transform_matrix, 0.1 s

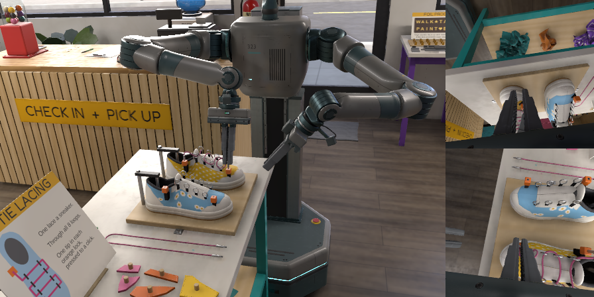R 600 -42 943, 35 1 -94, 1 -100 0, 5. L 597 89 939, 0 -63 -78, 100 0 0, 12. Base. Camera 1765 306 1574, -86 -27 -43, -27 96 -6
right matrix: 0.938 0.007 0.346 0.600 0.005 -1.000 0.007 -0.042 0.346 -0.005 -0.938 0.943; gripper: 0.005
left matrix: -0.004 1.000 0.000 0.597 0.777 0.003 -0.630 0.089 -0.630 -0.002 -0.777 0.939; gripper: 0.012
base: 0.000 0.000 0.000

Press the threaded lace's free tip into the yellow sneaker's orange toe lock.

right matrix: 0.940 0.007 0.341 0.600 0.005 -1.000 0.006 -0.042 0.341 -0.004 -0.940 0.932; gripper: 0.000
left matrix: -0.006 1.000 0.001 0.597 0.777 0.005 -0.629 0.089 -0.629 -0.003 -0.777 0.939
